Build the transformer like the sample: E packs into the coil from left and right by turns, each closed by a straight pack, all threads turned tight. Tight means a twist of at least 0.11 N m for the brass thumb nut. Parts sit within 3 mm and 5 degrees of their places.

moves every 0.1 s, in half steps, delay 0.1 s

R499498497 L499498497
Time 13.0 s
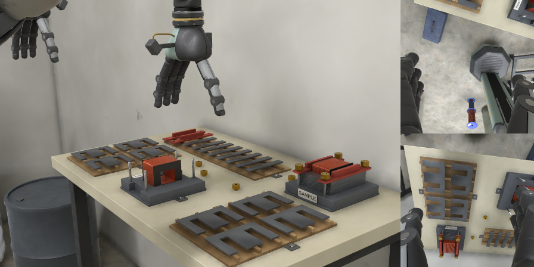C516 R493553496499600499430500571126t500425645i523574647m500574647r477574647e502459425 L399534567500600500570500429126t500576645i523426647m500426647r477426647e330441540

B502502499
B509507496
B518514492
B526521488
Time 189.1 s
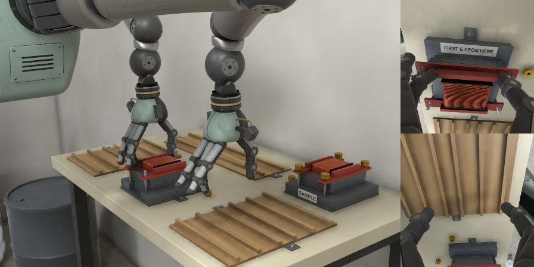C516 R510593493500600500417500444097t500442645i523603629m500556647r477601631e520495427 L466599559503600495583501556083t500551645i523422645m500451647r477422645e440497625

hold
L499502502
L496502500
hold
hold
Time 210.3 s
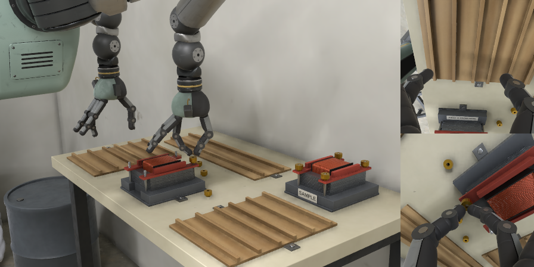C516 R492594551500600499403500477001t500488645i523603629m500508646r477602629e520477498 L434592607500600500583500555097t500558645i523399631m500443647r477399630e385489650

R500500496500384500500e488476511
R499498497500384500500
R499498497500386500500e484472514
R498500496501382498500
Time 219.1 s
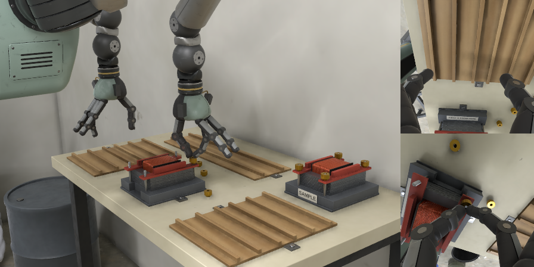C516 R493595551501600500578499438000t500489644i523603629m500506646r477602629e519476500 L434592607500600500583500555097t500558645i523399631m500443647r477399630e385489650

R497510498501618503500m500507504
R497510498502620501500m500509504e511532490
R497510498502618501500m500512505
R498510499502620501500t500500501m500513505
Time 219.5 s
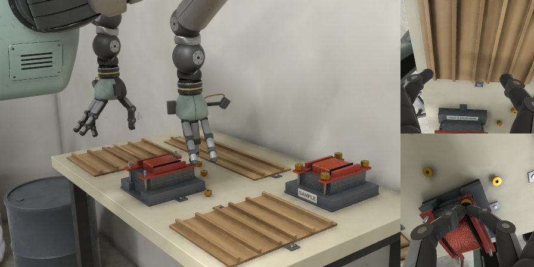C516 R492595551501600500504500400000t500489644i523603629m500507646r477602629e521482497 L434592606500600500583500555097t500558645i523399631m500443647r477399630e385490650

R499510497501618503500m500514505
R498512496501618503500m500515505
R498512496501620503500e506532494
R498512496499618502500e507524497
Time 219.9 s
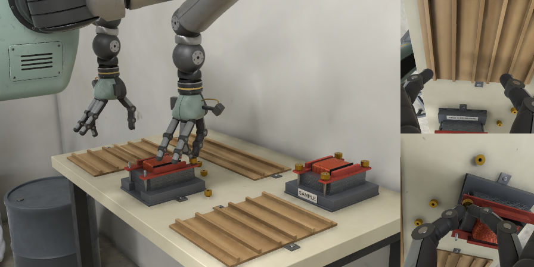C516 R492595551500600500426500433002t500489645i523603629m500508646r477602629e523488495 L434592606500600500583500555097t500558645i523399631m500443647r477399630e385490650

R497510498500618500500m500514505e504518500
R497510498502618501500m500513505e500522500
R497510498502618501500m500512505e503528495
R498510499501618503500m500511505e503534495
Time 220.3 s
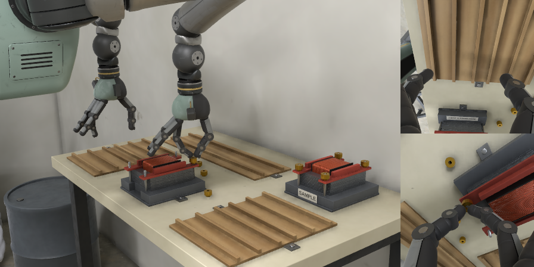C516 R492595551500600500401500512001t500489645i523603629m500508646r477602629e524491494 L434592606500600500583500555097t500558645i523399631m500443647r477399630e385490650

R498510499501620503500e502532497
R500510500502620501500m500511505e499514502
R501510498500618500500t500500499e501502503
R501510498500618500500m500513505e503514499
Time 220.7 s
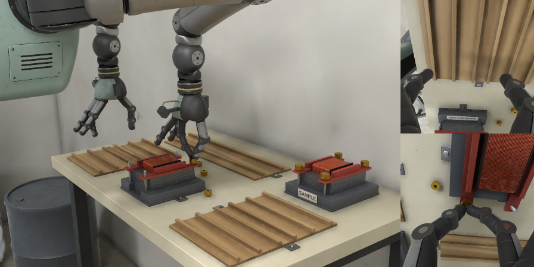C516 R492596551500600500445500583000t500489645i523603629m500507646r477602629e524493493 L434592606500600500583500555097t500558645i523399631m500443647r477399630e385490650

R501510498502620501500e499508502
R502510497502618501500m500515505e500502500
R502508497501620503500e498514499
R499508497499620502500m500516505e504524498
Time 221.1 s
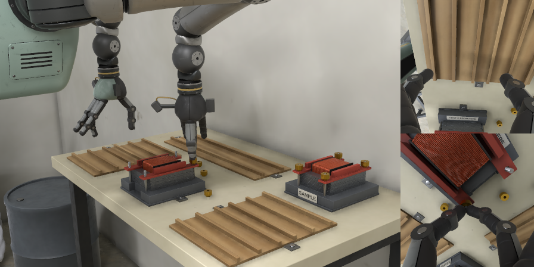C516 R492596552500600500528500596000t500489644i523603629m500506645r477602629e525494493 L434592606500600500583500555097t500558645i523399631m500443647r477399630e385490650

R501508498499612502500t500500501
R501508498500570500500
Rm500513505
R502508497500506500500m500511505
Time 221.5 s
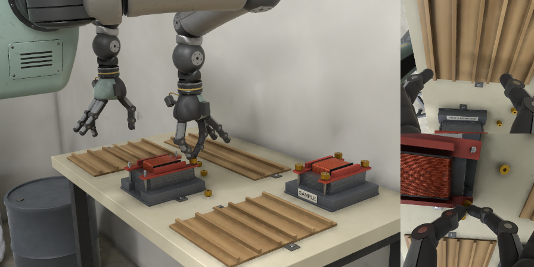C516 R492596552500600500572500569001t500489645i523603629m500508645r477602629e525498493 L434592607500600500583500555097t500558645i523399631m500443647r477399630e385489650

Rm500509504
R502506497t500499500m500507504
R502498497m500506504e499490502
R500490496500494500500m500505504e498472503
R500490496500454500500m500506504e496462507
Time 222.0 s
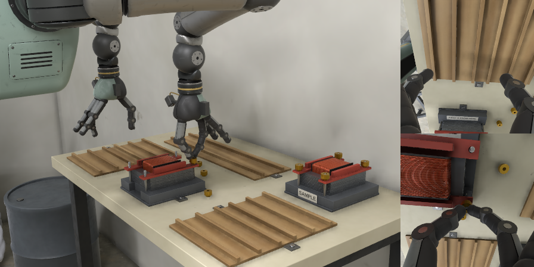C516 R492595552500600500572500569002t500488645i523603629m500508647r477602629e525495493 L434592607500600500583500555097t500558645i523399631m500443647r477399630e385490650

R499494497501410498500m500502501e495466508
R498498496501388498500m500497498
R498498496498386499500m500496497
R498498496498386499500m500497498
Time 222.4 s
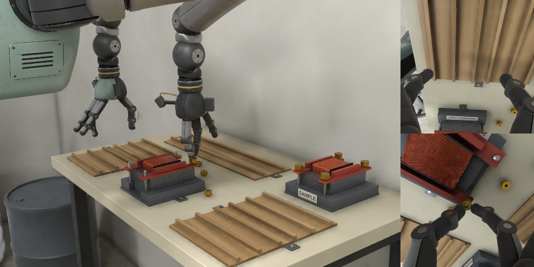C516 R492594551500600500515500599005t500488645i523603629m500511648r477602629e524489494 L434592607500600500583500555097t500558645i523399631m500443647r477399630e385489650

R499498497500384500500m500498499
R498500496500384500500
R498500496501382498500
R499498497501384498500e492476509
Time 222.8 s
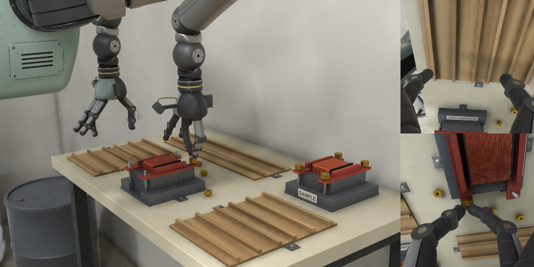C516 R492594551500600500434500575002t500488645i523603629m500508647r477602629e523485495 L434592607500600500583500555097t500558645i523399631m500443647r477399630e385489650

R499498497498384499500
R499498497498384499500
R498500496500384500500e491476511
R500500496500386500500
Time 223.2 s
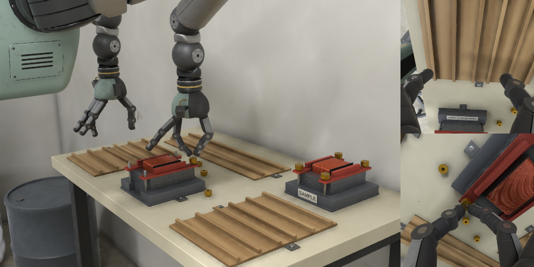C516 R492594551500600499400500498002t500488645i523603629m500508647r477602629e521480498 L434592607500600500583500555097t500558645i523399631m500443647r477399630e385489650

R500500496501386498500e488472511
R499500497501386498500
R499498497500384500500
R499498494500382500500e485474512
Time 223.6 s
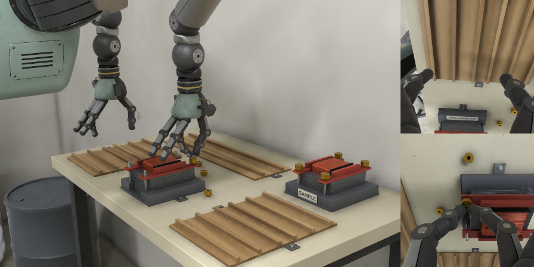C516 R492594551500600500437500423002t500488645i523603629m500508647r477602629e518474500 L434592607500600500583500555097t500558645i523399631m500443647r477399630e385489650

R500498496500384500500
R499498497500386500500e493490507
R499500497501386498500e504508498
R499500497501384498500
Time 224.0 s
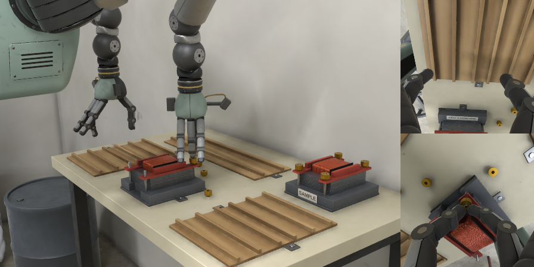C516 R492594551500600500518500402002t500488645i523603629m500508647r477602629e517471501 L434592607500600500583500555097t500558645i523399631m500443647r477399630e385489650

R500500496500384500500e503508499
R501498498500384500500
R499500497500386500500e499502502
R499498497501386498500e499502502
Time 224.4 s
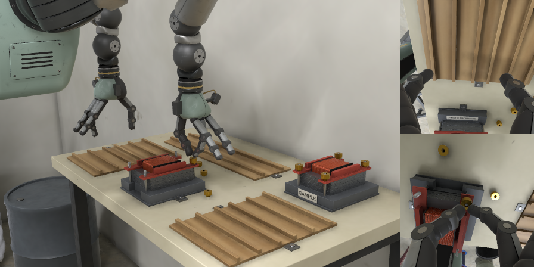C516 R493594551500600500587500450002t500488645i523603629m500508647r477602629e516471502 L434592607500600500583500555097t500558645i523399631m500443647r477399630e385489650

R499498497501384498500
R499498497501384498500
R498502499500392500500
R498510499500430500500
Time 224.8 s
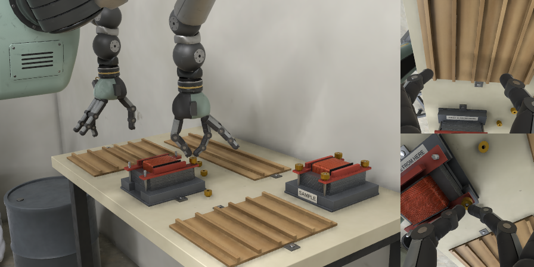C516 R492594551500600500594500533002t500488645i523603629m500508647r477602629e514468503 L434592607500600500583500555097t500558645i523399631m500443647r477399630e385489650

R499516497500484500500
R500514496500544500500
R497510493499592502500t500501500m500502502
R497510493499614502500m500504504
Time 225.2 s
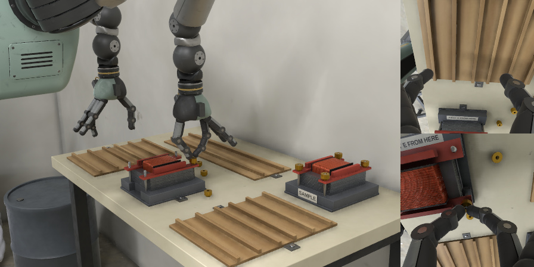C516 R493596552501600500595499531001t500488645i523603629m500506645r477602629e516471503 L434592607500600500583500555097t500558645i523399631m500443647r477399630e385489650

R499510494501620503500t500502500m500504504e516534489
R496510495502620501500
R496510495500618500500t500502499m500507504
R497512498501620503500m500509504
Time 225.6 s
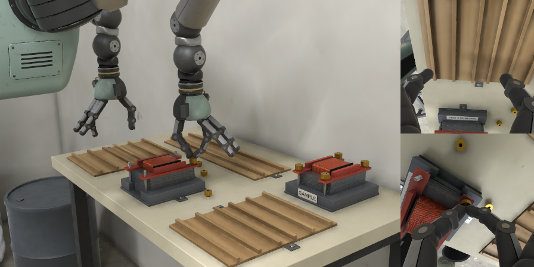C516 R493596551501600500585499448000t500489645i523603629m500506646r477602629e519476500 L434592606500600500583500555097t500558645i523399631m500443647r477399630e385489650

R497512498501620503500t500500499m500511505
R498512496501618503500t500499500m500511505
R498512496501618503500m500511505e510534492
R498512496502620501500m500512505
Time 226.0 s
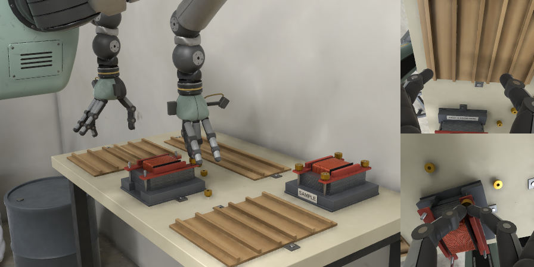C516 R492596551500600500515500401000t500489644i523603629m500507646r477602629e522482497 L434592606500600500583500555097t500558645i523399631m500443647r477399630e385489650

R498512496500620500500
R499512497499618502500m500512505
R499512497501618503500e507532493
R498512496502620501500m500512505
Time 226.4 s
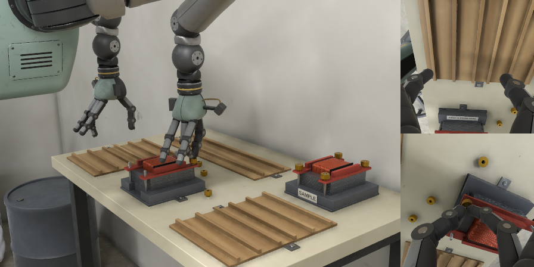C516 R492596551500600499434500425001t500489645i523603629m500508646r477602629e523488495 L434592606500600500583500555097t500558645i523399631m500443647r477399630e385489650

R497512498502618501500e505524496
R498512499502618501500e504520498
R498512499502618501500m500512505e505524496
R500512500501618503500
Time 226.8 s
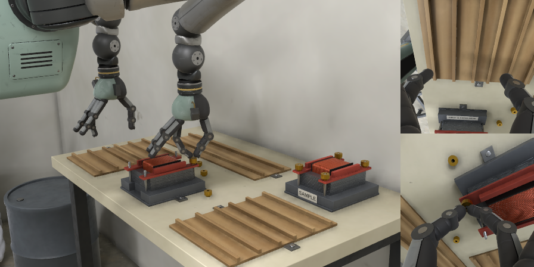C516 R492596551500600500400500501000t500489645i523603629m500507646r477602629e524491494 L434592606500600500583500555097t500558645i523399631m500443647r477399630e385489650

R500510500501620503500
R501510498500620500500m500513505e501520498
R501510498500618500500e496504507
R501510498500618500500m500514505e501510503
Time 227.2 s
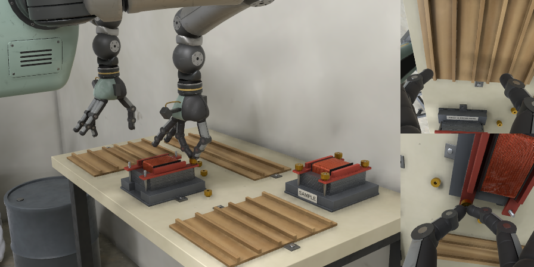C516 R492596551500600500436500577000t500489645i523603629m500506645r477602629e524494493 L434593606500600500583500555097t500558645i523399631m500443647r477399630e385490650

R501510498500620500500e501506503
R502510497502618501500e498500503
R502510497502618501500e502510497
R502510497501620503500t500499501
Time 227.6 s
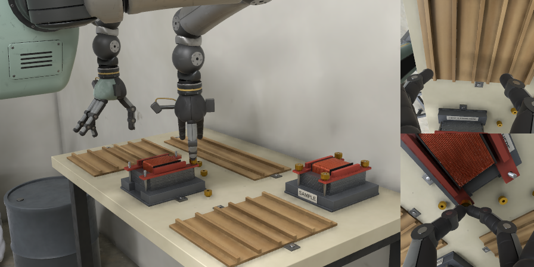C516 R492596552500600500518500598000t500489644i523603629m500507645r477602629e524494493 L434592606500600500583500555097t500558645i523399631m500443647r477399630e385489650

R501510498499612502500
R499510497500570500500t500498502
Rm500513505
R499510497500506500500t500497502
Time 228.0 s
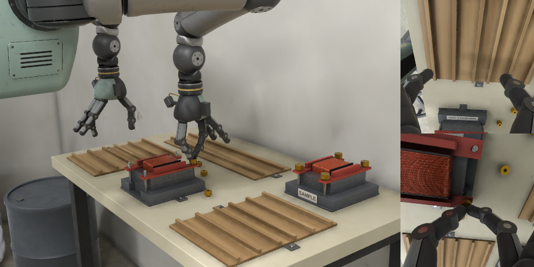C516 R492596551500600500572500569000t500489645i523603629m500507645r477602629e525498492 L434592606500600500583500555097t500558645i523399631m500443647r477399630e385489650

Rt500496502
R501508498t500499500m500501501
R501500498m500500501
R499490497500494500500m500501500
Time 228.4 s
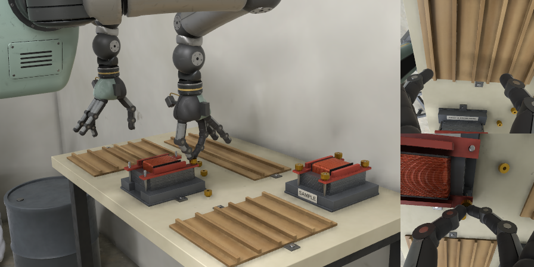C516 R492596552500600499573500569000t500489645i523603629m500506646r477602629e525498492 L434592607500600500583500555097t500558645i523399631m500443647r477399630e385489650

R499490497500454500500e499484502
R498494496501410498500t500497500m500504500e497478505
R498496496501388498500t500493500m500508501
R498498496500384500500t500490500m500511501e496476507
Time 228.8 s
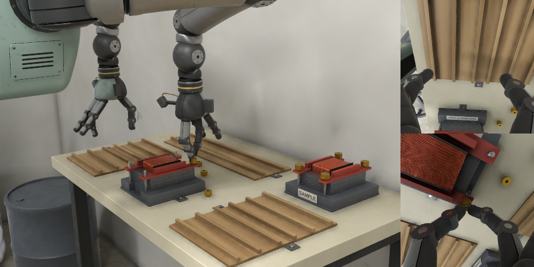C516 R492595552500600500525500597006t500487645i523603629m500510646r477602629e525494493 L434592607500600500583500555097t500558645i523399631m500443647r477399630e385489650

R498500496498384499500t500490500m500512501
R499500497499382497500m500508500
R499498497500384500500e497478505
R498498496500386500500
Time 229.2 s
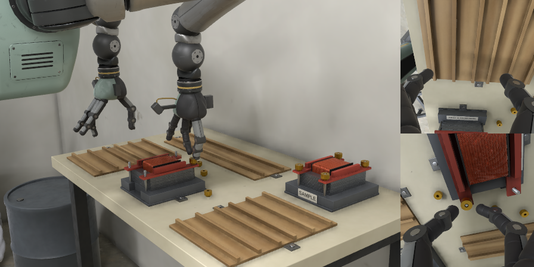C516 R492595551500600500442500581026t500478645i523603629m500521646r477602629e524489494 L434592607500600500583500555097t500558645i523399631m500443647r477399630e385489650

R499498497501382498500
R498500496498382499500t500499500e493478512
R500500496498382499500e490470512
R499500497500384500500
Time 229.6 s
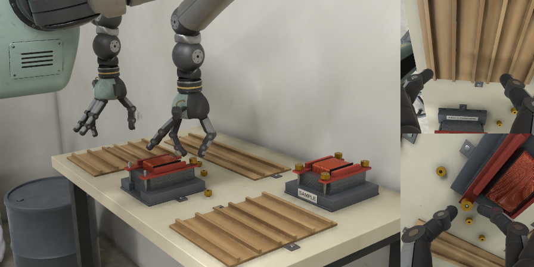C516 R492595551500600499400500507027t500477645i523603629m500522646r477602629e522483497 L434592607500600500583500555097t500558645i523399631m500443647r477399630e385489650

R498498496501384498500
R499498497501384498500e488470511
R500500496500384500500
R500498496500384500500
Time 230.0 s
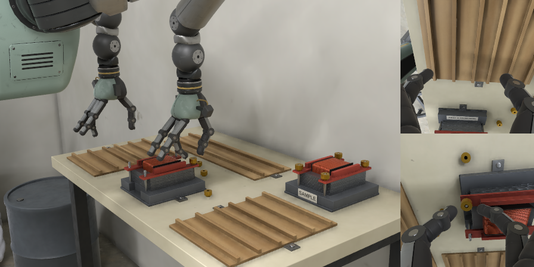C516 R492595551500600500430500428028t500476645i523603629m500522646r477602629e520477499 L434592607500600500583500555097t500558645i523399631m500443647r477399630e385490650

R499498497500384500500
R499500497498384499500e483470520
R499500497501384498500
R499498497501382498500e495490504
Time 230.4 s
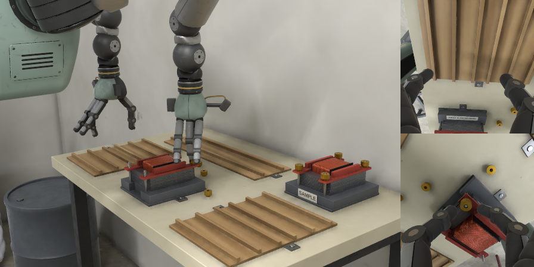C516 R492595551500600500510500401028t500476645i523603629m500522646r477602629e516471502 L434592607500600500583500555097t500558645i523399631m500443647r477399630e385489650

R499498497500384500500
R500500496500384500500e504508498
R499500497500384500500
R499502497500390500500e501504503
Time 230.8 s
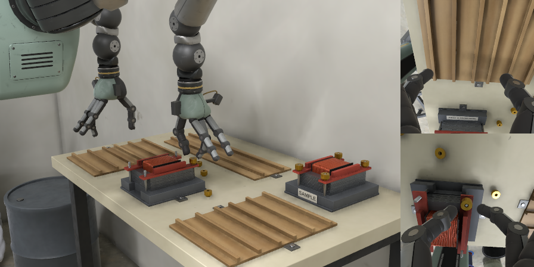C516 R492595551500600500583500444028t500476645i523603629m500522646r477602629e516471502 L434592607500600500583500555097t500558645i523399631m500443647r477399630e385489650

R500506500501432498500e503514502
R498516499e510528499
R501520498500496500500e508528503
R501518498
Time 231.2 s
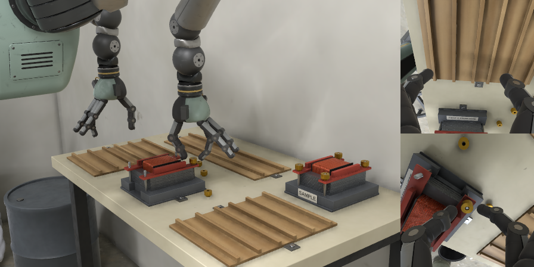C516 R492598551500600500596500472028t500476645i523603629m500522646r477602629e518475502 L434592607500600500583500555097t500558645i523399631m500443647r477399630e385489650

R499512497
hold
hold
hold
R499496497t500504500m500497500
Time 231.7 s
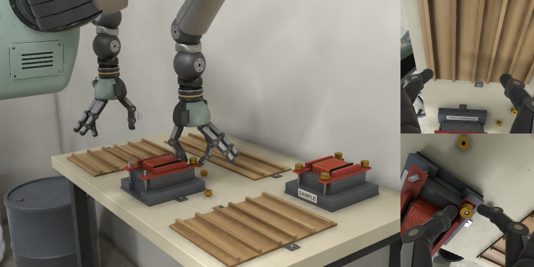C516 R492600551500600499596500472028t500476645i523603629m500522646r477602629e518477502 L434592607500600500583500555097t500558645i523399631m500443647r477399630e385489650

Rt500508500m500494500
Rt500511500m500490500
Rt500506500m500495500
Rt500500499m500495500
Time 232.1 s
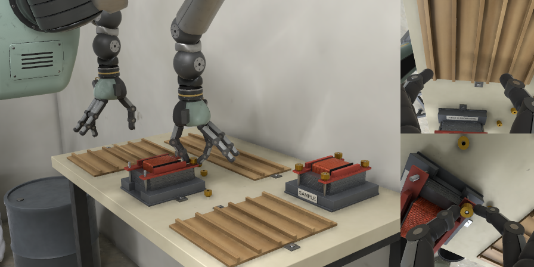C516 R492599551500600500596500472016t500482646i523603629m500516647r477602629e518476502 L434592607500600500583500555097t500558645i523399631m500443647r477399630e385489650

Rt500509496i500498502m500488495r500498502
Rt500518492i500495504m500476488r500495505
R499498497500504500500t500525488i500494505m500467481r500494505
R499498497500518500500i500494505r500494505
R500498496500534500500i500494505r500494505
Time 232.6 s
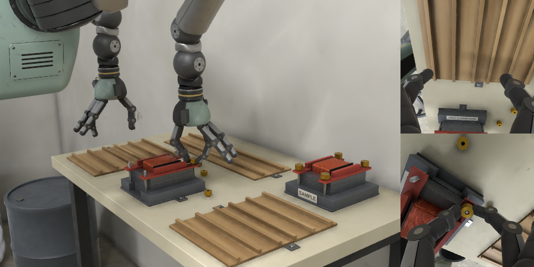C516 R492599551500600499594500466012t500484645i523597634m500514646r477597634e518477502 L434592607500600500583500555097t500558645i523399631m500443647r477399630e385489650

R500496496500542500500i500493505r500493505
R500498496500544500500i500493504r500493505
R500498496501546498500i500493504
R500496496501546498500i500493504r500495503
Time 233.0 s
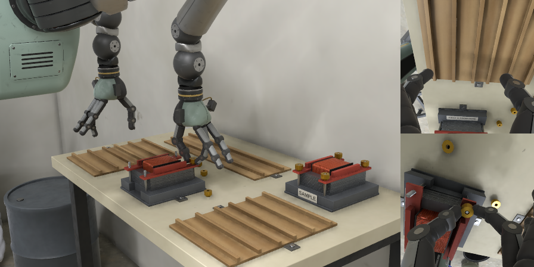C516 R492599551500600499578499437012t500484645i523589639m500514646r477590639e519479501 L434592607500600500583500555097t500558645i523399631m500443647r477399630e385489650

R500498496502544501500i500493504
R502498497502540501500i500493504r500497502
R500496496500524500500i500494503r500496502
Ri500495503
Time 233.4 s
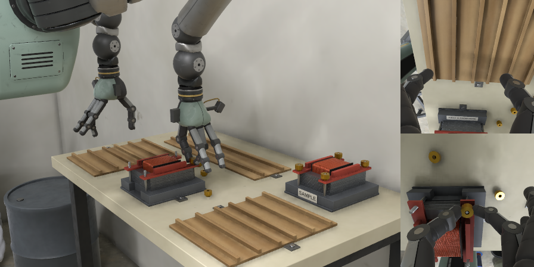C516 R492599551500600500558500419012t500484645i523581644m500514646r477585642e520482499 L434592607500600500583500555097t500558645i523399631m500443647r477399630e385489650

R500498496500502500500
Ri500498501r500498501
Rt500517492m500475488 Lt500499500i500498498m500502500
Rt500506498i500501500m500491497r500499500 Lt500495500m500505500
Rt500499500m500501500r500501500 Lt500492500m500508500
